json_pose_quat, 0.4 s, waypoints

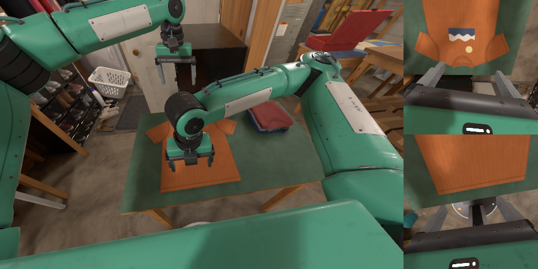R 344 -11 161, -1 0 -100, 0 -100 0, 104. L 635 3 295, 0 0 -100, 16 99 0, 106. Base. Head -9 49. Camera 133 -12 549, 65 -10 -75, -15 -99 0
{"right": {"position": [0.344, -0.011, 0.161], "rotation": [0.000, -1.000, 0.001, 0.007], "gripper": 0.104}, "left": {"position": [0.635, 0.003, 0.295], "rotation": [0.002, -0.081, -0.997, -0.001], "gripper": 0.106}, "base": [0.000, 0.000, 0.000], "head": [-0.150, 0.850]}

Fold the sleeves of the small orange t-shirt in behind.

{"right": {"position": [0.343, -0.005, 0.151], "rotation": [0.001, -1.000, 0.001, 0.009]}, "left": {"position": [0.643, 0.006, 0.273], "rotation": [0.001, -0.211, -0.978, -0.001], "gripper": 0.100}, "head": [-0.151, 0.850]}
